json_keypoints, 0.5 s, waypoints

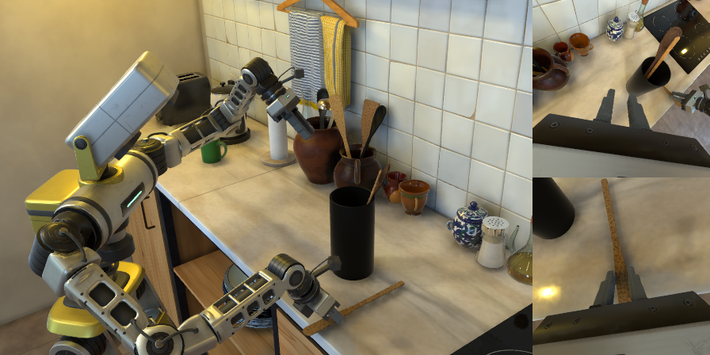R 578 -33 28, 41 40 -82, 71 -70 1, 23. L 472 318 329, 63 -9 -77, -8 -100 4, 24. Camera 706 -995 863, -24 87 -44, 97 23 -7
{"right": {"points": [529.4, -81.5, 126.6, 562.7, -18.0, 28.0, 593.3, -48.1, 28.4]}, "left": {"points": [395.7, 329.0, 421.6, 470.0, 296.7, 330.4, 473.7, 340.1, 328.5]}}

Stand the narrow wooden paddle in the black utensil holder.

{"right": {"points": [513.4, -131.2, 304.8, 553.7, -77.3, 204.9, 571.0, -88.5, 208.0]}, "left": {"points": [395.0, 329.0, 422.0, 469.4, 296.7, 330.9, 473.1, 340.1, 329.0]}}
